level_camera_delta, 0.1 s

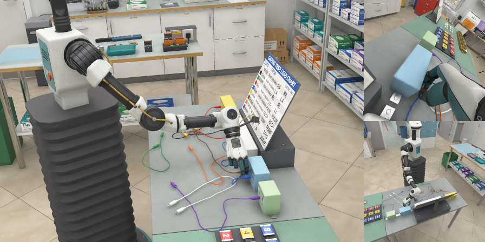R 190 928 1417, 12 99 1, 7 0 -100, 10, tips 13 34 125, 23 58 126, 6 59 125, -10 43 55, -22 42 50. Base. Camera 969, -3 44 90, 100 6 0

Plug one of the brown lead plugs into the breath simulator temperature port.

R493504500500498500507t500497500i500503500m500504500r500500500l501499500 B500500500
